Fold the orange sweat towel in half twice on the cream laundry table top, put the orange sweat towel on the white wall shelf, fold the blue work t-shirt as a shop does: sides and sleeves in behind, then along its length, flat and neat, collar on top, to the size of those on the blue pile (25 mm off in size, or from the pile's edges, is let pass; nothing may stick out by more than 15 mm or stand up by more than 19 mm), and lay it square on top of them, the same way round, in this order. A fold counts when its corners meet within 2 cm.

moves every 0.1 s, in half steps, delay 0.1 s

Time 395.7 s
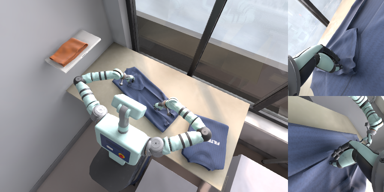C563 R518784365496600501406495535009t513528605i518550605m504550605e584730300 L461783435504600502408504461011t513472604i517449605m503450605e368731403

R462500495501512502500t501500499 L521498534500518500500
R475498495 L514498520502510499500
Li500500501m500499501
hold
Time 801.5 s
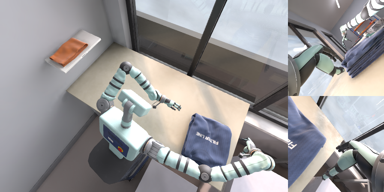C563 R648746283500600500543500590081t512490603i518589604m504590605e575731246 L553753352566567466440574531030t512482605i518439605m503439605e460701410

R479502508500498500500
R477502512e490506485
R473502513500498500500e492504484
R469502513
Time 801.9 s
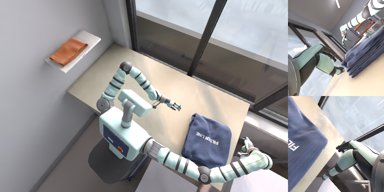C563 R645747285500600500542500591081t512490603i518589604m504590605e574731243 L553753352566567466440574531030t512482605i518439605m503439605e460701410

R468504516500498500500
R468506516500496500500
R468504516
R469504518
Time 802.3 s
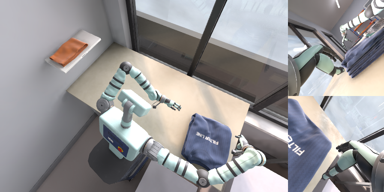C563 R640748289501600500540500592081t512490603i518589604m504590605e572736240 L553753352566567466440574531030t512482605i518439605m503439605e460701410

R470504517500498500500
R471504514501496502500
R475504512
R477502512500498500500
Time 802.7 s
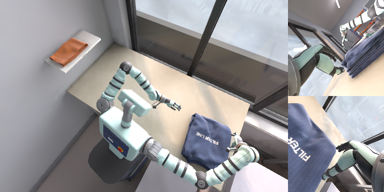C563 R634750292500600500539500592081t512490603i518589604m504590605e571740237 L553753352566567466440574531030t512482605i518439605m503439605e460701410

R480500510
R487498506
R494498501
hold
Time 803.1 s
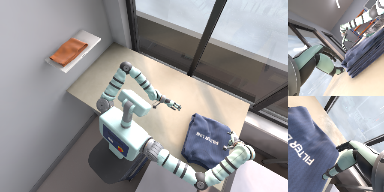C563 R631751295501600500538500592081t512490603i518589604m504590605e571741236 L553753352566567466440574531030t512482605i518439605m503439605e460701410

hold
hold
hold
R497494499
R498494501
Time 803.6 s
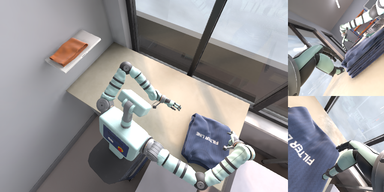C563 R631751295500600500538500592081t512490603i518589604m504590605e571741236 L553753352566567466440574531030t512482605i518439605m503439605e460701410

hold
hold
hold
R497502499
R497508499
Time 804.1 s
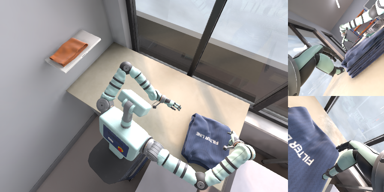C563 R631751295500600500538500592081t512490603i518589604m504590605e571741237 L553753352566567466440574531030t512482605i518439605m503439605e460701410

R495512498
R495514498
R497516499
R497520499
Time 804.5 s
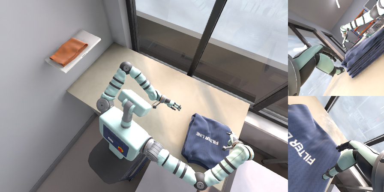C563 R631754295500600500538500593081t512490603i518589604m504590605e571743236 L553753352566567466440574531030t512482605i518439605m503439605e460701410

R497520499
R497520499500498500500
R497520499
R497518499
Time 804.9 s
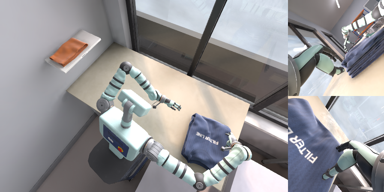C563 R631759295500600500538500593081t512490603i518589604m504590605e570747235 L553753352566567466440574531030t512482605i518439605m503439605e460701410

R497518499
R497516499
R497512499
R496510497
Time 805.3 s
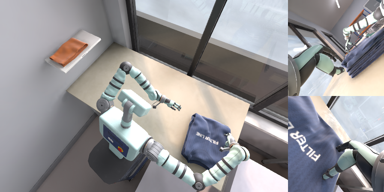C563 R631764295500600500537500593081t512490603i518589604m504590605e570750235 L553753352566567466440574531030t512482605i518439605m503439605e460701410

hold
R497500499
hold
hold
Rm499500500
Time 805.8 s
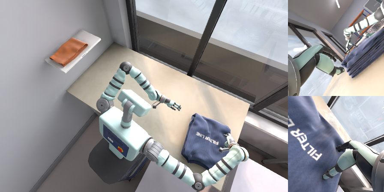C563 R631766294500600500537500593081t512490603i518589604m504590605e569751235 L553753352566567466440574531030t512482605i518439605m503439605e460701410

hold
R497500499i499499500
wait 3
R497500499
hold
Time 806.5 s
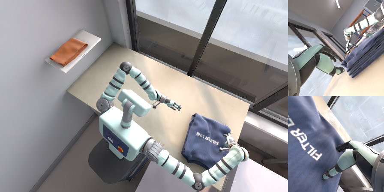C563 R631766294500600500537500593081t512490603i517589604m503589605e569751235 L553753352566567466440574531030t512482605i518439605m503439605e460701410

Rt501499500
R497500499i501500500
Rm500501500
hold
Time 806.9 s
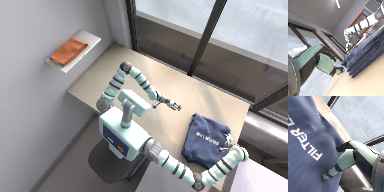C563 R631766294500600500537500593081t513489603i518589604m503590605e569752235 L553753352566567466440574531030t512482605i518439605m503439605e460701410

R496500500
Ri500499500
Ri500498500
Ri500497501
Ri500496501
Ri500495501
Ri500494502
R496500500i500494502
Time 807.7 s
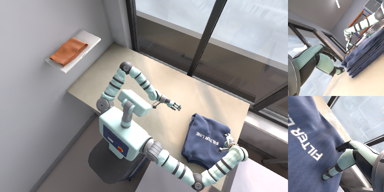C563 R631767294500600500537500593081t513489603i518586604m503590605e569752235 L553753352566567466440574531030t512482605i518439605m503439605e460701410

R494500501i500494502
R494500501i500494501
R494500501t500501500
R494500501m501500500
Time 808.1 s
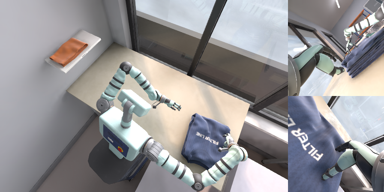C563 R631767295501600500537500593081t513489603i518582606m503590605e569752235 L553753352566567466440574531030t512482605i518439605m503439605e460701410

R492500502i500497501
hold
R492500502
R492500502
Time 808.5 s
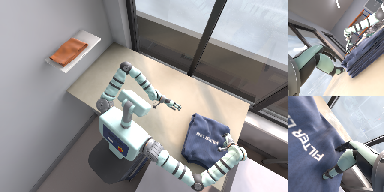C563 R630767295501600500538500593081t513490603i517581606m503590605e569752234 L553753352566567466440574531030t512482605i518439605m503439605e460701410

R492500502
R492500502t500500499
R491500500i501499500
R491502500
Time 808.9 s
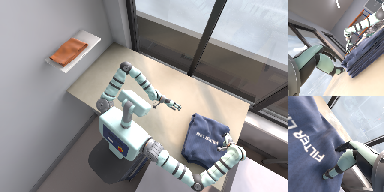C563 R629767295501600500538499593081t513490603i517580606m503589605e568753234 L553753352566567466440574531030t512482605i518439605m503439605e460701410

Rt500500501i501500500
hold
Rm502500501
Rt501500500
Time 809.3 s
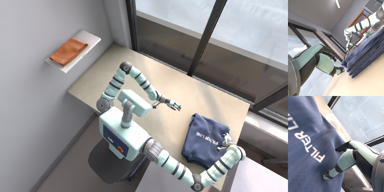C563 R629767295501600500538499593081t512490603i517581606m503590605e568753234 L553753352566567466440574531030t512482605i518439605m503439605e460701410

Ri501500500
hold
hold
R496490500t500499499m501499500
R496480500
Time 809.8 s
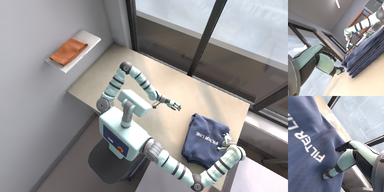C563 R629767295501600500538499593081t513490603i517581606m504590606e568753234 L553753352566567466440574531030t512482605i518439605m503439605e460701410

R495474503t500499500i501500500
R496470500i501503500
R497470499500500500500i500507499
R496470500t500501500i500506498m499500499
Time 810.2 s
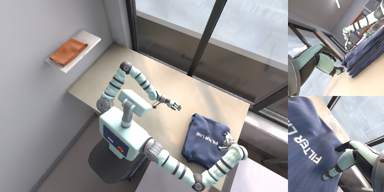C563 R629762296500600500537500593081t513489603i518584606m504589606e569749234 L553753352566567466440574531030t512482605i518439605m503439605e460701410

R496470500m499500500
R497472499i500503499
R497474499
R498476496
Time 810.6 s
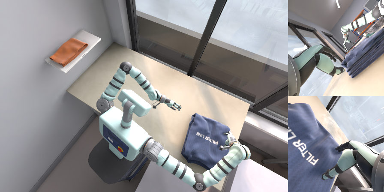C563 R629756296500600500537500593081t513490603i518586605m503590605e570745235 L553753352566567466440574531030t512482605i518439605m503439605e460701410

R502478495
R507478492500500500500
R514480488
R519482484
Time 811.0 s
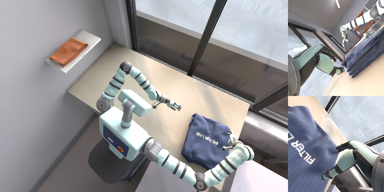C563 R630752294500600500537500593081t513490603i518588605m503589606e570742236 L553753352566567466440574531030t512482605i518439605m503439605e460701410

R521482480
R522482482
R522484482
R522486482
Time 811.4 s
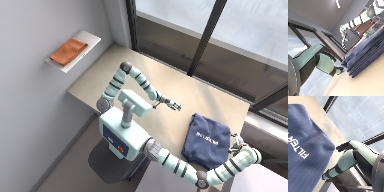C563 R636749291499600500537500593081t513490603i518588605m503589606e571738238 L553753352566567466440574531030t512482605i518439605m503439605e460701410

R521488483498502501500
R517488485
R515488486499504498500
R515488486e509490518
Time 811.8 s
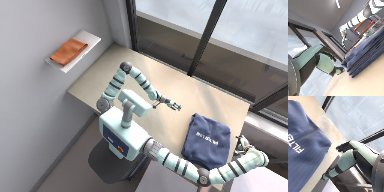C563 R642747287499600500538501592081t513490603i518588605m503589606e573731241 L553753352566567466440574531030t512482605i518439605m503439605e460701410

R516490488500504500500e508492521
R514490488500506500500e510494520
R512490487e506498517
R511494490499502498500e510502520
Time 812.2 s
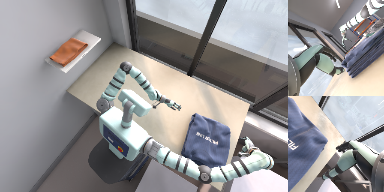C563 R646746284498600500541501591081t513490603i518588605m503589606e574729245 L553753352566567466440574531030t512482605i518439605m503439605e460701410

R504494494e506504513
Re502500504
hold
hold
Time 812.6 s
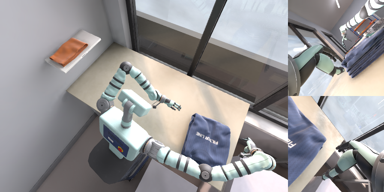C563 R648745283499600499542501591081t513490603i518588605m503589606e575728247 L553753352566567466440574531030t512482605i518439605m503439605e460701410

hold
hold
R494498501
R493498499
hold
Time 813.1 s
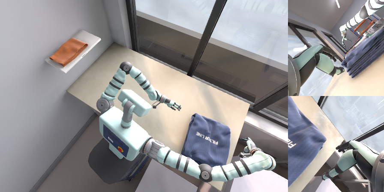C563 R648745284499600499542501591081t513490603i518588605m503589606e575728247 L553753352566567466440574531030t512482605i518439605m503439605e460701410

R493498499
hold
hold
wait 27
L503496492497498495500t500502500i500498500m500498500
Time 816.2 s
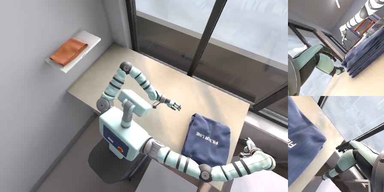C563 R648745284499600499542501591081t513490603i518588605m503589606e575728247 L553753352566567466440574531030t512482605i518439605m503439605e460701410

L510496484496498491500i500497500m500497500
L513498482496498491500t500504500i500496500m500496500
L512498483496496491500t500502500i500498500m500498500
L511496481495496489500t500505500i500496500m500496500
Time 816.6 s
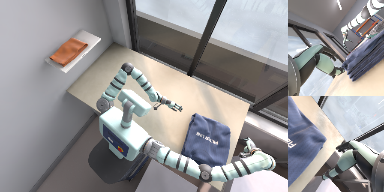C563 R648745284499600499542501591081t513490603i518588605m503589606e575728247 L555753350569563465443577528035t512484605i518437605m503437605e464703409

L511496481496498488500t500502500i500498500m500498500
L513496482497498490500t500505500i500495500m500495500
L513496482496498491500t500502500i500498500m500498500
L513494482496498491500t500506500i500495500m500495500
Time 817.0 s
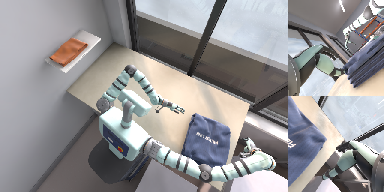C563 R648745284499600499542501591081t513490603i518588605m503589606e575728246 L559753346574557465449582525042t512488605i518433605m503433605e468706407

L513496482496498493500t501502500i500498500m500498500
L513496482496498493500t501505500i500495500m500495500
L514494484498498492500t500502500i500498500m500498500
L513496482498498492500t500506500i500495500m500495500
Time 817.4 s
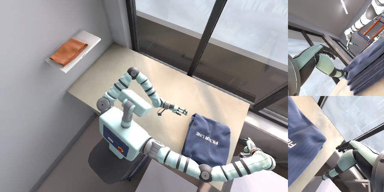C563 R648745284499600499542501591081t513490603i518588605m503589606e575728246 L563752342578551465453586521051t513492605i518429605m503429605e473710404

L513496482496498493500t500503500i500498500m500498500
L514496484496498493500t500505500i500495500m500495500
L514496484496498493500i500497500m500497500
L516494483497498495500t500505500i500495500m500495500
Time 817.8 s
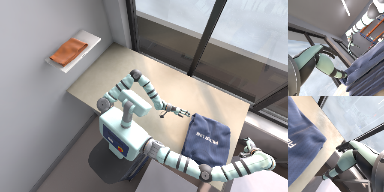C563 R648745284499600499542501591081t513490603i518588605m503589606e575728246 L567752338581546465458589519060t513497605i518424605m503424605e477713402

L515494481497498495500i500497500e521512479
L518494482497498495500t500505500i500495500m500495500e519512479
L521494480497498495500i500497500e521518479
L521494480497498495500t500505500i500495500m500495500e520516477
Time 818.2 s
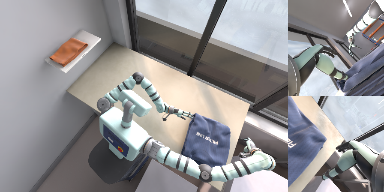C563 R648746284499600499542501591081t513490603i518588605m503589606e575728247 L571751334583542465461591516071t513503605i518419605m503419605e481716398

L521494480497498495500
L520494481t500504499i500497499m500496500
L516496483500500496500
L513496487i500498499m500497499
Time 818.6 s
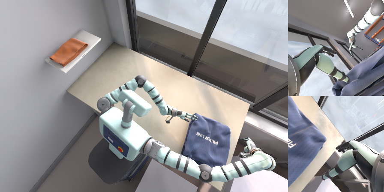C563 R648745284499600499542501591081t513490603i518588605m503589606e575728247 L577751330585539465464592515081t513507604i518414605m503414606e485719393

L511498490499498498500m500498500
L504504491
L502506495
L500508496
